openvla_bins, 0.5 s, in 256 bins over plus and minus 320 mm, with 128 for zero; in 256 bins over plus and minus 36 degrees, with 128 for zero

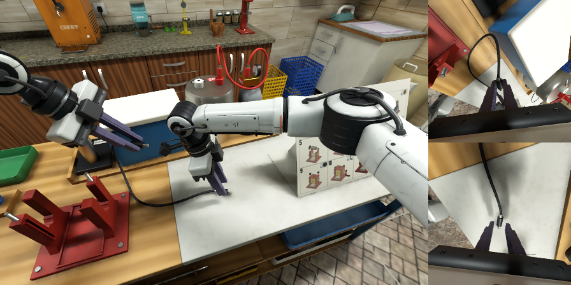R 24 130 562, 34 70 62, 10 -69 72, 33. L -206 2 483, 45 42 79, 11 -90 42, 17. Base. Head -5 44. Camera 526, 0 -72 -70

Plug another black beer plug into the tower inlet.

128 135 134 128 128 128 65 128 128 128 128 128 128 0 128 128 128 128 128
